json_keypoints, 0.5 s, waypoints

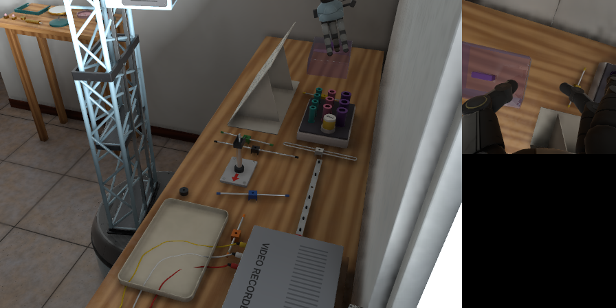R 733 357 183, 29 -2 -96, 1 -100 2, 83, tips 0 -54 176, 30 124 157, 0 52 178, -30 125 157. Camera 499 -1423 937, -9 79 -61, 99 11 0
{"arm": {"points": [697.9, 358.8, 298.1, 732.6, 408.6, 182.4, 733.5, 305.4, 184.3], "thumb": [0.0, -54.5, 175.6], "index": [30.3, 124.2, 157.2], "middle": [0.0, 52.1, 177.8], "ring": [-30.3, 124.9, 156.9]}}

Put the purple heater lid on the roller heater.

{"arm": {"points": [714.6, 510.7, 278.7, 754.0, 555.0, 162.3, 738.9, 452.5, 164.2], "thumb": [0.0, -54.8, 175.6], "index": [30.3, 124.5, 157.0], "ring": [-30.3, 124.9, 157.0]}}
